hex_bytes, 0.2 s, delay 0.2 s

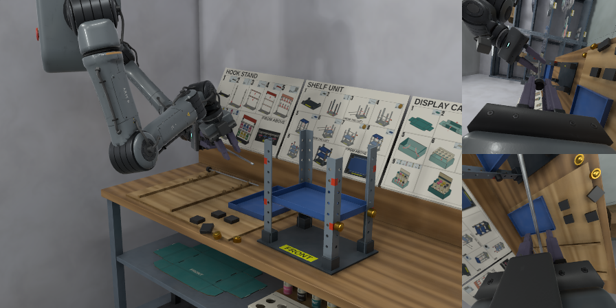R -5 526 1792, 40 89 20, -80 45 -40, 30. L -67 527 1915, 45 -1 -89, 0 100 -1, 19. Base. Camera 754, 0 28 96, 100 1 0

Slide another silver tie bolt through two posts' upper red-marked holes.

7FA7FD72B800800800AE9800800800800800800FFF800800800
